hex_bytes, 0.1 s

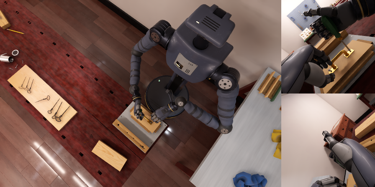R 53 1022 131, 79 -10 -61, -62 -2 -79, 0, tips 66 95 80, 22 50 71, 5 49 70, -12 44 68, -29 47 62. L 109 1121 154, -33 93 -18, 81 37 46, 21, tips 14 -29 124, 21 -65 125, 4 -65 125, -12 -65 122, -28 -67 109. Base. Camera 2089, 1 96 27, 100 -1 0

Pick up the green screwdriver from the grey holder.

7FC773806A0B81C83BFFF800800800800800800800800800800800800800800800800800800800800800C93800800800800800800800800800800800800800800800800800800
